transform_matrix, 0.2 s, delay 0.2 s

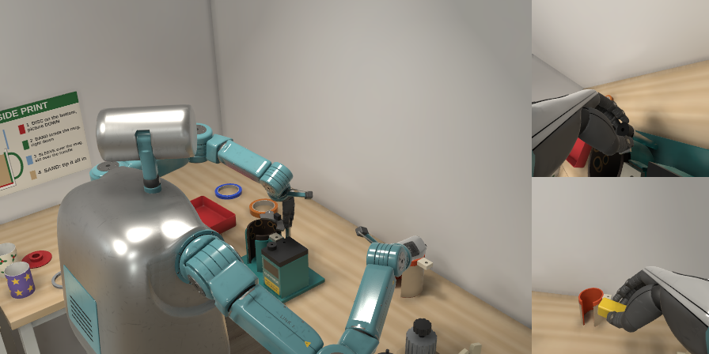R 537 -301 242, 29 58 -76, 95 -25 17, 19, tips 15 29 124, 21 63 125, 4 63 125. L 518 112 163, 1 0 -100, -67 -74 0, 22, tips 13 -27 125, 24 -64 126, 6 -64 125. Base. Camera -464 -1164 1172, 51 72 -47, 80 -60 -5
right matrix: 0.093 0.952 0.291 0.537 0.773 -0.253 0.582 -0.301 0.628 0.171 -0.759 0.242; gripper: 0.019; thumb: 0.015 0.029 0.124; index: 0.021 0.063 0.125; middle: 0.004 0.063 0.125
left matrix: 0.740 -0.673 0.007 0.518 -0.673 -0.740 -0.001 0.112 0.006 -0.004 -1.000 0.163; gripper: 0.022; thumb: 0.013 -0.027 0.125; index: 0.024 -0.064 0.126; middle: 0.006 -0.064 0.125
base: 0.000 0.000 0.000

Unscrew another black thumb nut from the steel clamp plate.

right matrix: 0.092 0.952 0.291 0.537 0.773 -0.253 0.582 -0.301 0.628 0.171 -0.759 0.242; gripper: 0.004; thumb: 0.016 0.045 0.119; index: 0.020 0.053 0.122; middle: 0.005 0.056 0.123
left matrix: 0.349 -0.937 0.000 0.519 -0.937 -0.349 0.000 0.111 0.000 0.000 -1.000 0.163; gripper: 0.031; thumb: 0.015 -0.023 0.125; index: 0.024 -0.070 0.126; middle: 0.006 -0.070 0.125
